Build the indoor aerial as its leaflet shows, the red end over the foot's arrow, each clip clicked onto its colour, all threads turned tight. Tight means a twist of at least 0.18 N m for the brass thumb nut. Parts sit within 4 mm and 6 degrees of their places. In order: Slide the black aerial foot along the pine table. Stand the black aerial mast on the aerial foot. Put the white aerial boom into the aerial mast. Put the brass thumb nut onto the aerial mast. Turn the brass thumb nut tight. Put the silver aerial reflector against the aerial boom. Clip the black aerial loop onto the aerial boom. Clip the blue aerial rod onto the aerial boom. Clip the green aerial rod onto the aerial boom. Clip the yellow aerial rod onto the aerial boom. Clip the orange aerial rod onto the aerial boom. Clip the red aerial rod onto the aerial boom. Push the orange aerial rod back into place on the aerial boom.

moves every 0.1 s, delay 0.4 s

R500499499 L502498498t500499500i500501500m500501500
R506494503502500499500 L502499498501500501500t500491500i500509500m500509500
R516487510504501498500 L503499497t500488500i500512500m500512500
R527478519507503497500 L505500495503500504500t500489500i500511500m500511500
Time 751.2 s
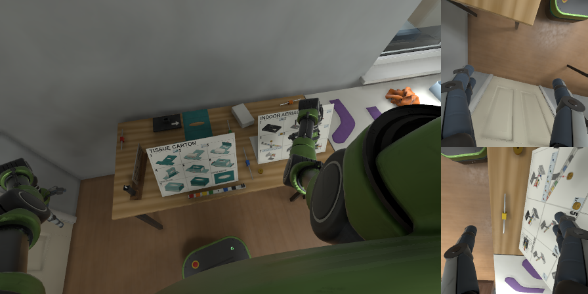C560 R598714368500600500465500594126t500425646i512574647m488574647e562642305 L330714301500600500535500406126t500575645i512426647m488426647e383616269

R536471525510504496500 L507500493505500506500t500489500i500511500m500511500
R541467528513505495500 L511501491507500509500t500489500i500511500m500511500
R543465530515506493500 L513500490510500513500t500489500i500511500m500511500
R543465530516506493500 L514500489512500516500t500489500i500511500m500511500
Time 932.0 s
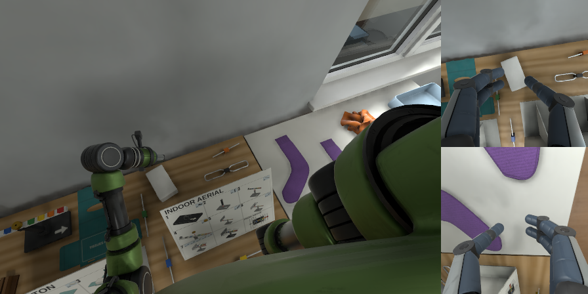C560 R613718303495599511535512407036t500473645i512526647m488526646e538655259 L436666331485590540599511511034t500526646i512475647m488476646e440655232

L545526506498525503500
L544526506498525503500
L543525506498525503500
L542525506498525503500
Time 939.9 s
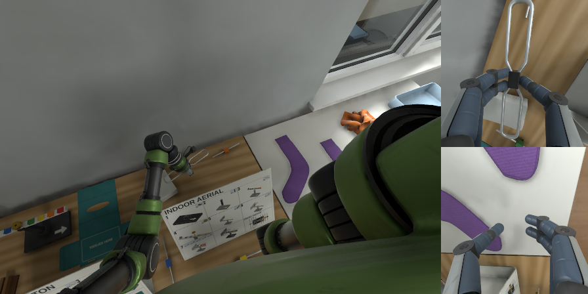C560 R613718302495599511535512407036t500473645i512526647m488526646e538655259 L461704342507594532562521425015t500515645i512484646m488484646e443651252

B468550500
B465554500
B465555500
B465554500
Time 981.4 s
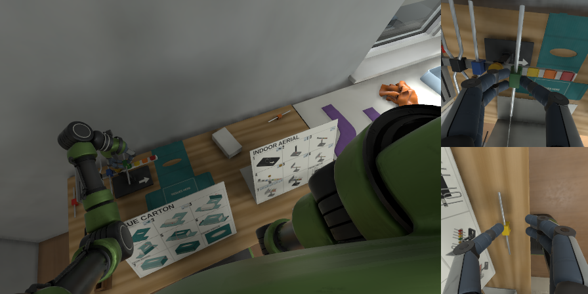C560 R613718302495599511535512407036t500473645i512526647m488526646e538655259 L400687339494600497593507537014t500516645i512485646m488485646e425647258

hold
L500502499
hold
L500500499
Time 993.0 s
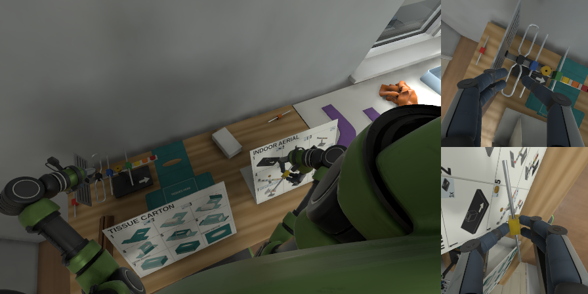C560 R561676322488599503572511432014t500485644i512515646m488516646e531653243 L376671314475591533576498564024t500521645i512480646m488479647e434655230

R435478515500482504500
R432488516498481504500
R431495517497481503500t500506499i500492497m500493498
R430502518496482502500
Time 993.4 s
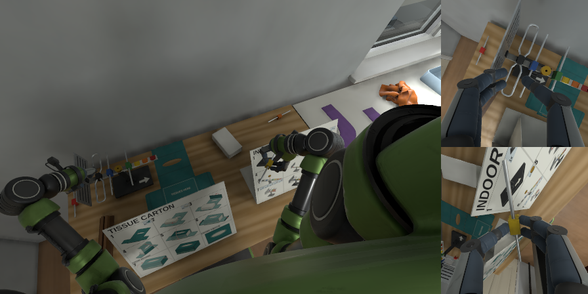C560 R542663326486599503582514445014t500485644i512515646m488516646e539653244 L376671314475591533576498564024t500521645i512480646m488479647e434655230

R430508519496483501500
R430512518496483500500
R430515518496484499500
R430517516497485499500
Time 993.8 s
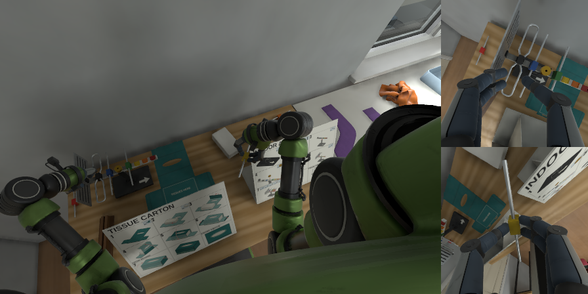C560 R520659332483598497592515463014t500484645i512515646m488516646e545655254 L376671314474591533576498564024t500521645i512480646m488479647e434655230

R430518515497485498500
R430519512498486498500
R429519511499486498500
R429520509500487498500
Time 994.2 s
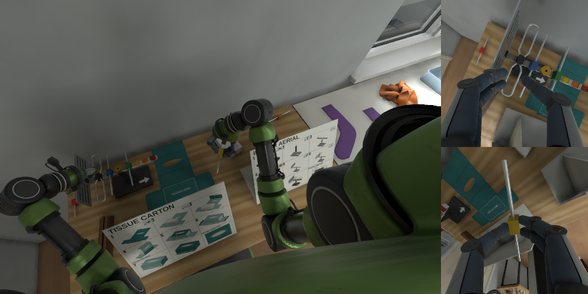C560 R497663338485598489597512481014t500484645i512514646m488515646e544655268 L377671314474591533576498564024t500521645i512480646m488479647e434655229

R429519507500488498500
R430519505501488497500
R430518503502488497500
R429517502503488498500
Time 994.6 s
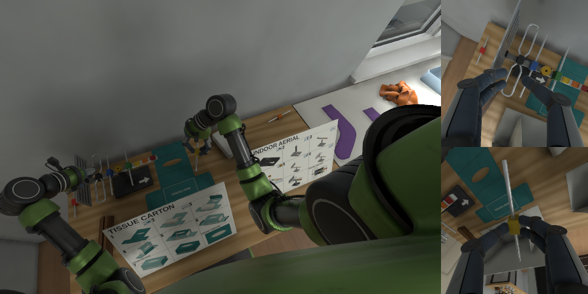C560 R474669342491598484600509496014t500484645i512514646m488515646e536653280 L377671314475591533576498564024t500521645i512480646m488479647e435655229

R429517500504489499500
R429516499504489499500
R429515498505489499500
R429512497506489500500
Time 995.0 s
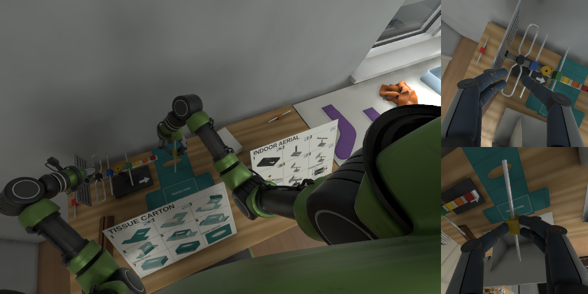C560 R451675344497599484599505511014t500484645i512514646m488515646e524648289 L377671314475591533576498564024t500521645i512480646m488479647e435655229

R431511496507489500500
R444514496506491501500
R461516496505494501500
R479515498
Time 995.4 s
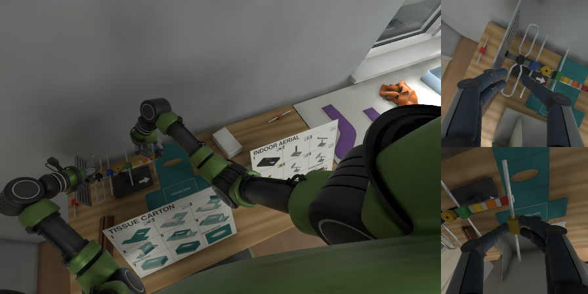C560 R428681344501599488597502523014t500484645i512514646m488515646e509640296 L377671314475591533576498564024t500521645i512480646m488479647e435655229

R492510499
R498504500501499501500
R501501500
hold
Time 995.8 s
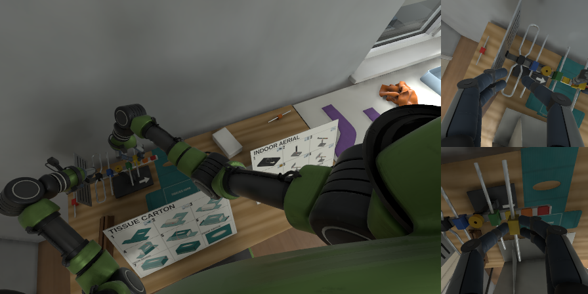C560 R410686343502600494594500533014t500484645i512514646m488515646e496630300 L377671314475591533576498564024t500521645i512480646m488479647e435655229

hold
Rt500508497i500494498m500495498
hold
hold
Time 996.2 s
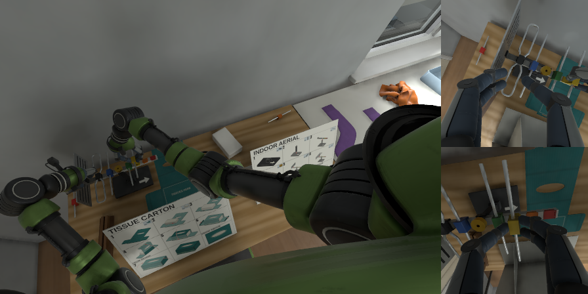C560 R408687343502600495594500534014t500484645i512514646m488515646e494629300 L377671314475591533576498564024t500521645i512480646m488479647e435655229

R503499500
hold
hold
hold
hold
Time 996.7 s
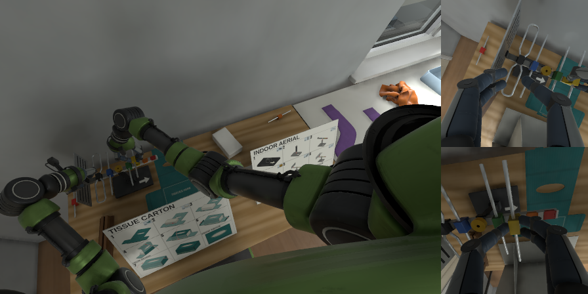C560 R409687343501600495594500534014t500484645i512515646m488516646e494629300 L377671314475591533576498564024t500521645i512480646m488479647e435655229

R502503498
R503507496500500501500
R503510496
R502511497
R501508499
hold
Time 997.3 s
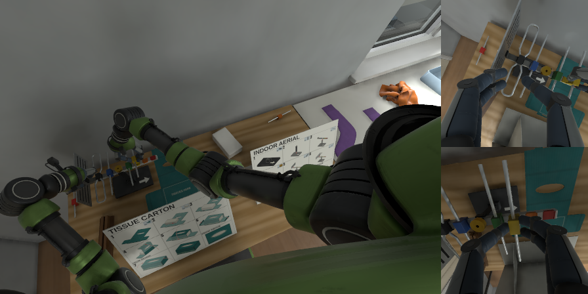C560 R409688343501600495594500534014t500484645i512515646m488516646e494629300 L377671314475591533576498564024t500521645i512480646m488479647e435655229

hold
hold
hold
hold
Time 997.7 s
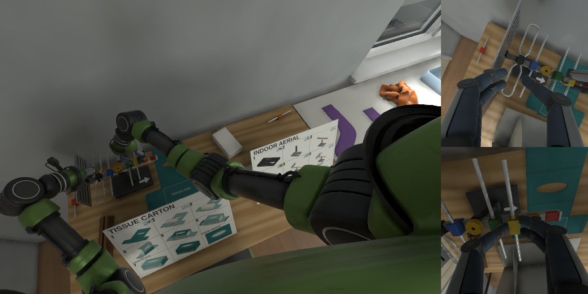C560 R409691343501600495594501534014t500484645i512515646m488516646e495630299 L377671314475591533576498564024t500521645i512480646m488479647e435655229

hold
R501499499t500505498i500495498m500496499
Rt500502499i500498499m500499499
Rt500499500i500501500m500501500
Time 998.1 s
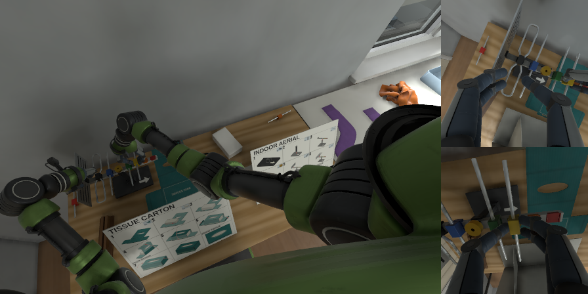C560 R409692343501600495594501534014t500484645i512515646m488516646e495630299 L377671314475591533576498564024t500521645i512480646m488479647e435655229

R501499499t500498500i500502500m500502500
Rt500497500i500503500m500503500
hold
Rt500497500m500501500
hold
R501498499500500501500
R502493499500499504500t500497501
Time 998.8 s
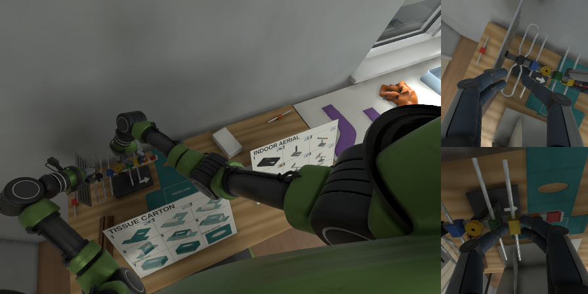C560 R409692343501600495594501534018t500482645i512517646m488518646e495630299 L377671314475591533576498564024t500521645i512480646m488479647e435655229

R502488499500498508500
R498486498500497510500t500497501
R494489495500497511500t500499500i500501500
R490494494500498508500
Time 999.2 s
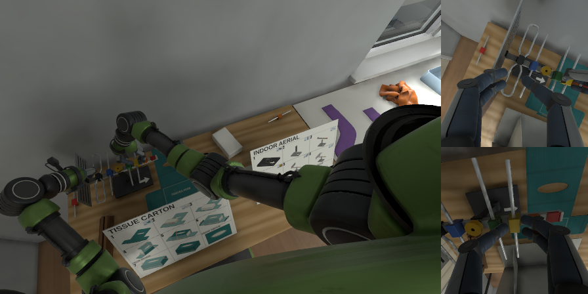C560 R409692342501600495594501534020t500482644i512518646m488519646e495630299 L377671314475591533576498564024t500521645i512480646m488479647e435655229

R490501494i500501500m500501500
R494504496i500501500
R499505499
R504504501
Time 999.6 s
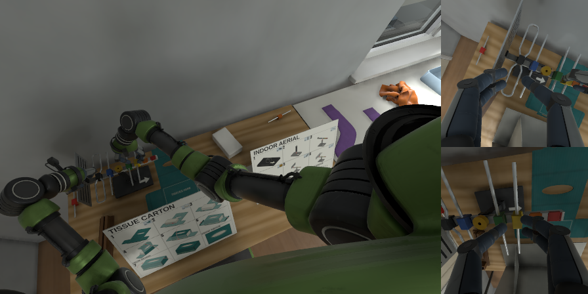C560 R408688342491599495593510536023t500479645i512519646m488519646e498633298 L377671314475591533576498564024t500521645i512480646m488479647e435655229

R506504502
R507506502
R507507501
R507510501i500501501m500501501
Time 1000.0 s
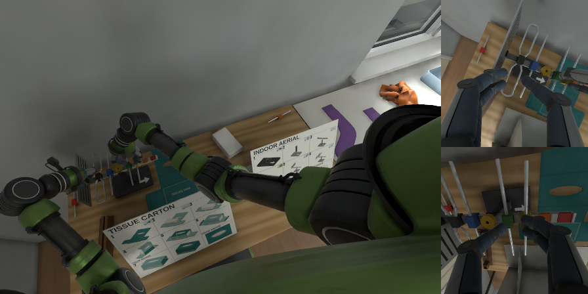C560 R405689341487599495592514537024t500479645i512519647m488520646e497633298 L377671314475591533576498564024t500521645i512480646m488479647e435655229

R507513502
R508516502i500503501m500502502
R509517502i500505502m500504502
R509518502i500507503m500506503
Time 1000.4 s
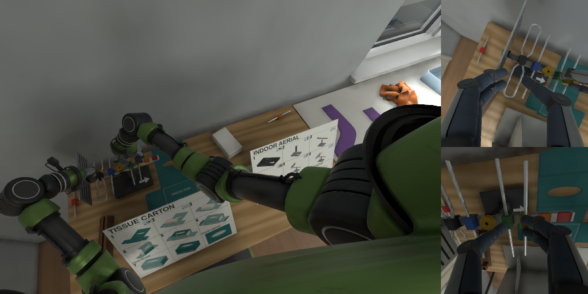C560 R406690342487599495592514537023t500479645i512519646m488519646e498633298 L377671314475591533576498564024t500521645i512480646m488479647e435655229

R508519502i500510504m500509505
Ri500512505m500511505
Rt500502500i500514505m500513506
R506518500i500517506m500515507
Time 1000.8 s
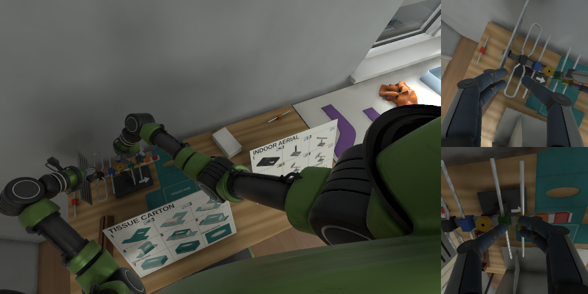C560 R408692343487599495592514537018t500479645i512514644m488514644e498634299 L376671314475591533576498564024t500521645i512480646m488479647e434655230

Rt500503500i500518506m500517507
Ri500520506m500519507
Rt500504500i500522506m500521507
R504516499t500504500i500524507m500523508
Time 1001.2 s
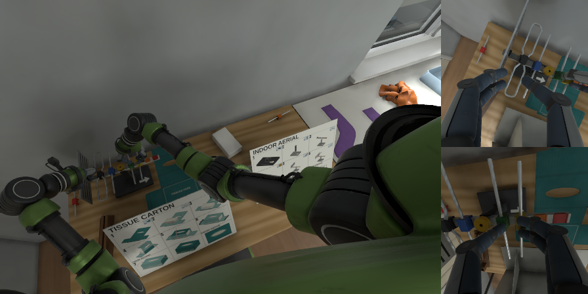C560 R408692344486599495592515537018t500477645i512512643m488512643e499634300 L376671315475591534576498564024t500521645i512480646m488479647e434655231

R500510498i500526507m500524508
R497504497i500527507m500526508
R495499496t500500499i500528506m500526507
R495496496t500498500i500525505m500525506
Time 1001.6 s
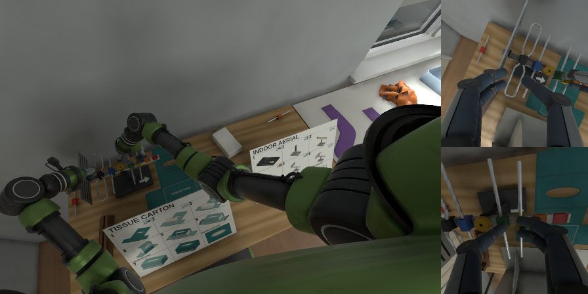C560 R408692344486599495592515537017t500477646i512512643m488512643e499634300 L376671315475591534576498564024t500521645i512480646m488479647e434655231

R496495496m500522504
R498491496i500514502m500517502
R499485496i500506500m500510500
R501478496t500495500i500492497m500504498
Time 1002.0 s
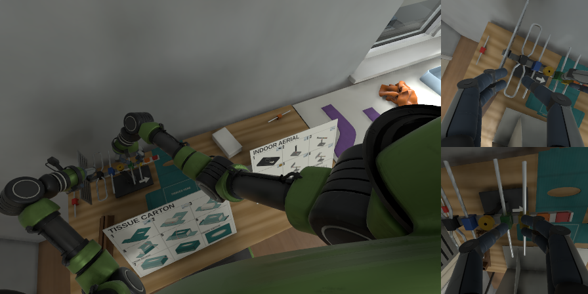C560 R407690343487599495592514537021t500481646i512519647m488518647e498633299 L377671315475591533576498564024t500521645i512480646m488479647e434655230

R504474494i500487496m500490496
R514480488i500488497m500487497
R527492478t500498500m500489497
R536503474i500496499
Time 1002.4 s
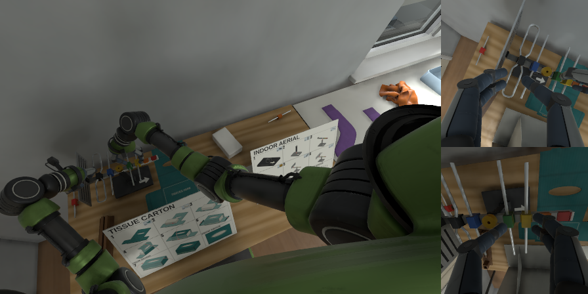C560 R405687341488599495592513537043t500479645i512540651m488539651e498633298 L377671314475591533576498564024t500521645i512480646m488479647e435655229

R535509474
R528509481m500499500
R517507488
R509504494
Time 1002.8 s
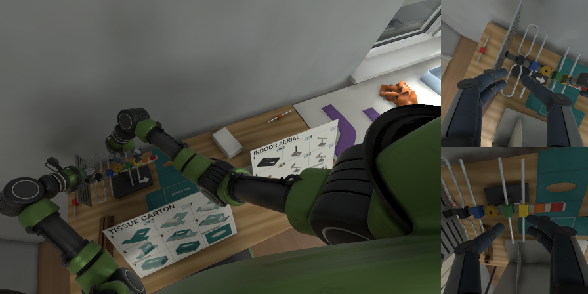C560 R408681338487599495592514537036t500474646i512527647m488528647e501636295 L377671314475591533576498564024t500521645i512480646m488479647e435655229

R504502497
hold
hold
hold
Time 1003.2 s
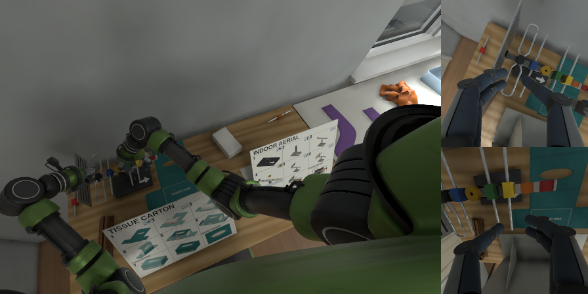C560 R417684331487599495592514537034t500474646i512525646m488525647e509643288 L377670314475591533576498564024t500521645i512480646m488479647e435655229

hold
B504493500
B511481500
B520468501
B526458501
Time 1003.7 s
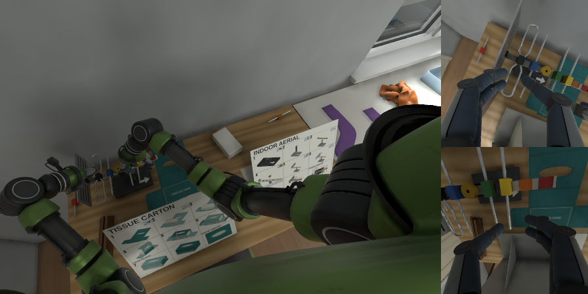C560 R419684330487599495592514537034t500474646i512525646m488525647e510644288 L377671314475591533576498564024t500521645i512480646m488479647e435655229

B530451500
B530448500
B529451501
B525458501
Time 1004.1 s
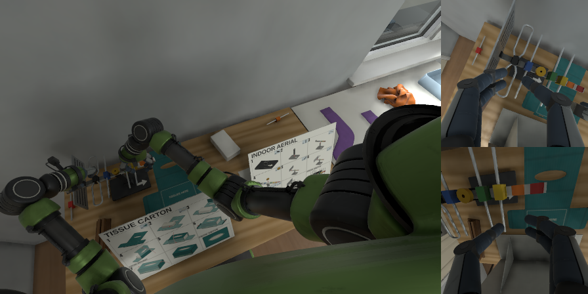C560 R420684332488599496592513537034t500474646i512525646m488525647e513644291 L378671316475591534576497564024t500521645i512480646m488479647e437655232

B519468500
B512481500
B505493500
hold
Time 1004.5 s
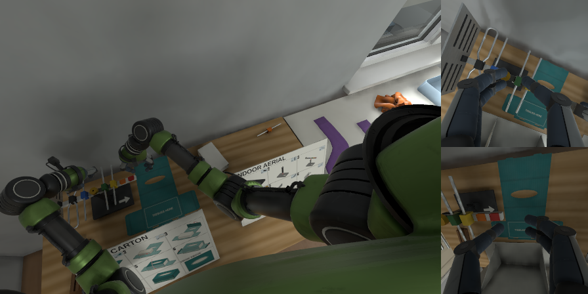C560 R418684330487599494592514537034t500474646i512525646m488525647e509644286 L376671314474591533576498564024t500521645i512480646m488479647e434655228

hold
hold
hold
hold
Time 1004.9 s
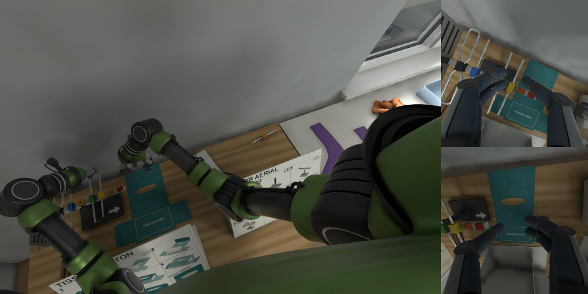C560 R418684329487599495592514537034t500474646i512525646m488525647e509644286 L376670313474591533576498565024t500521645i512480646m488479647e434655227

hold
hold
hold
hold
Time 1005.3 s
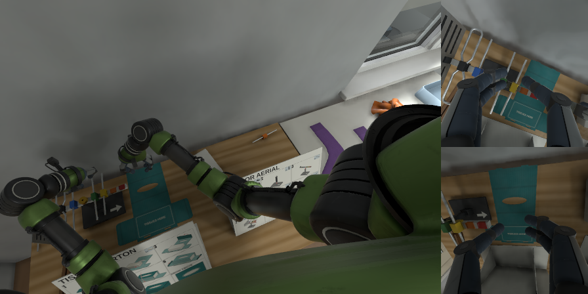C560 R419684330488599495592513537034t500474646i512525646m488525647e511644289 L377671314475591533576497564024t500521645i512480646m488479647e436655230

hold
hold
hold
R517501507499503500500
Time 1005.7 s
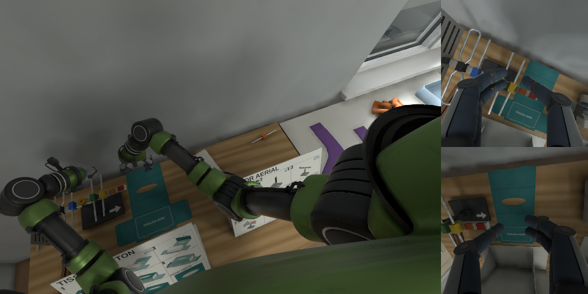C560 R418684330487599495592514537034t500474646i512525646m488525647e510644288 L377671314475591533576498564024t500521645i512480646m488479647e435655229

R533504514499506500500
R550507522498509501500
R560508527498511501500
R565509529498513501500
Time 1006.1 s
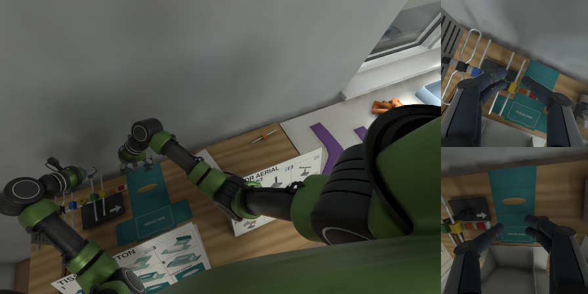C560 R418684330487599495592514537034t500474646i512525646m488525647e510644288 L377671314475591533576498564024t500521645i512480646m488479647e435655229

R566509530497515501500
R566510530497516500500
R566509530497517500500
R566509529497518500500
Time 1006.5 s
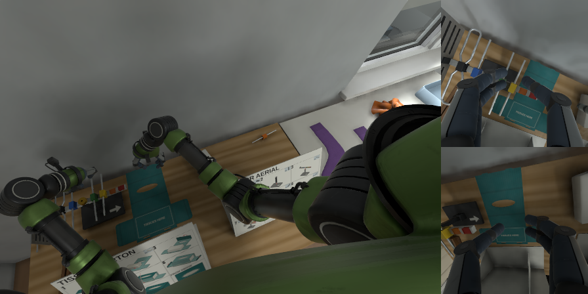C560 R429686335487599494594515531034t500474646i512525646m488525647e519648286 L377671314475591533576498564024t500521645i512480646m488479647e435655229

R566509529497518501500
R566509530496519501500
R566510530496519501500
R566509530496520500500
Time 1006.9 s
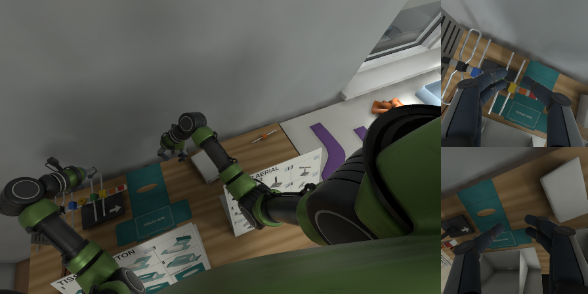C560 R453689346484599493598517511034t500474646i512525646m488525647e530651283 L377671314475591533576498564024t500521645i512480646m488479647e435655229

R566510529497520500500
R566509529497521500500
R565509529497521501500
R565509530496520501500
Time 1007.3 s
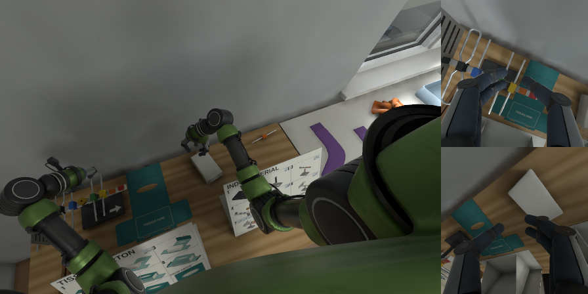C560 R474693356481598493598518489034t500474646i512525646m488525647e537653280 L377671314475591533576498564024t500521645i512480646m488479647e435655229

R566509530496520500500
R566509530496520500500
R566509530496520500500
R565509529497519500500
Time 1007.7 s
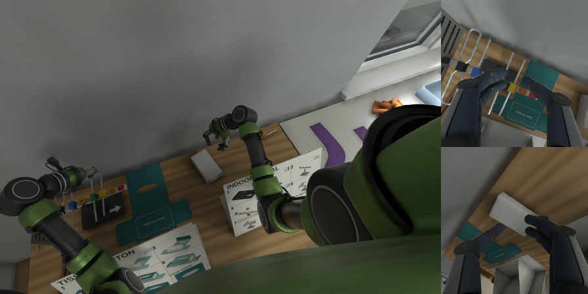C560 R496696365478597493592518466034t500474646i512525646m488525647e542653279 L377671314475591533576498564024t500521645i512480646m488479647e435655229

R565509529497519500500
R565509529497518500500
R565509530497518501500
R565510530497516501500
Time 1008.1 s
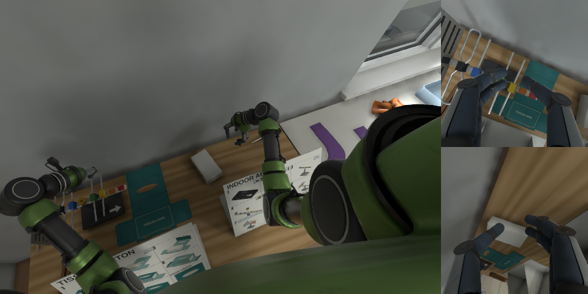C560 R518699375476597494582517445034t500474646i512525646m488525647e546653283 L377671314475591533576498564024t500521645i512480646m488479647e434655229

R565511529497516500500
R562517529498514500500
R556524526498513500500
R539531519499510500500
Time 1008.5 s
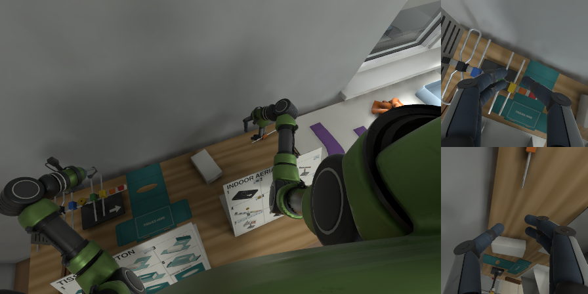C560 R539702385473596495568515428034t500474646i512525646m488525647e551650290 L377671314475591533576498564024t500521645i512480646m488479647e434655229

R521534511499508499500
R506526505
R500516501
hold
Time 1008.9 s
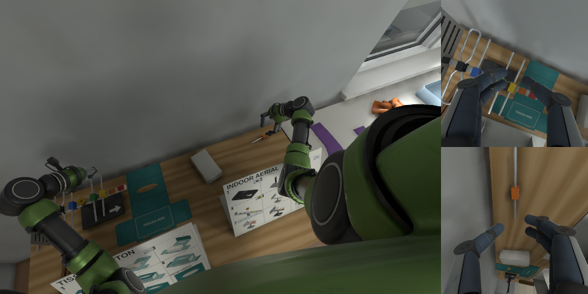C560 R560708395471596496555513418034t500474646i512525646m488525647e559645301 L377671314475591533576498564024t500521645i512480646m488479647e434655229

hold
hold
hold
hold
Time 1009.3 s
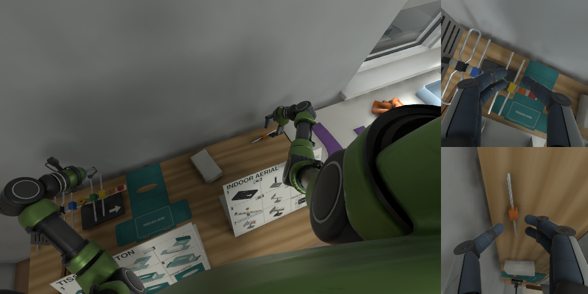C560 R565717398471596497549512414034t500474646i512525646m488525647e561642306 L376670314474591533576498564024t500521645i512480646m488479647e434655229

hold
hold
R498499498
hold
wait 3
